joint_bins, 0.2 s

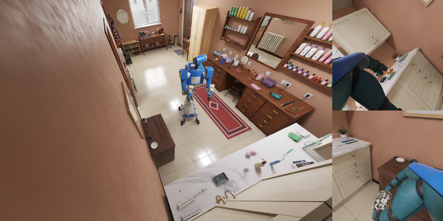R joints 19 -4 -10 131 -25 -102 68, 552 -152 265, 50 35 -79, 57 -82 0, 30, tips 14 15 125, 15 75 125, 6 45 63. L joints 14 8 -4 134 17 -76 0, 554 121 284, 51 -19 -84, -79 29 -54, 96, tips 15 12 123, 21 -106 124, 4 -106 125. Torso joints 774. Base. Camera 1770 -520 1570, -63 -2 -77, 4 100 -6

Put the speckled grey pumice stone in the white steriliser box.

128 128 128 128 128 128 128 40 128 128 128 128 128 128 128 128 128 128 128 128 128 128 128 128 255 128 128 128 128 128 128 128 128 128 128 168 163 144
